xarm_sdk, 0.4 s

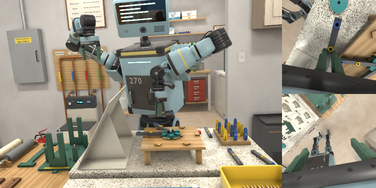R 326 -191 1317, 0 0 -100, 0 -100 0, 110. L 324 245 1023, 0 -4 -100, 63 78 -3, 13. Base. Camera 1284 817 1336, -81 -56 -18, -56 82 -6
right.set_servo_cartesian([325.6, -190.8, 1317.2, 179.9, -0.1, 0.1])
right.set_gripper_position(850)
left.set_servo_cartesian([324.4, 245.1, 1023.0, -178.3, 1.7, 141.2])
left.set_gripper_position(99)
base.move(0.0, 0.0, 0.0)

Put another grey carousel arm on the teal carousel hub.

right.set_servo_cartesian([326.1, -190.5, 1316.8, 179.8, -0.1, 0.1])
left.set_servo_cartesian([368.6, 344.5, 1027.6, -174.4, 0.9, 169.7])
left.set_gripper_position(0)
base.move(-0.2, -0.2, 0.0)
